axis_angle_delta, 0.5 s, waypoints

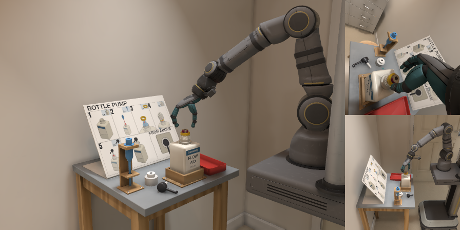R 459 148 1010, 0 0 -100, 79 61 0, 46, tips 13 10 104, 17 69 105, 3 69 105. Base. Camera -284 938 1263, 70 -69 -20, -70 -71 0

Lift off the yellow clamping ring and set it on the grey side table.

position: 0.1 -0.2 -2.3; rotation: -0.77 -0.32 -0.55 0.1; gripper: 4.6; thumb: 0.0 0.0 0.0; index: 0.0 0.0 0.0; middle: 0.0 0.0 0.0
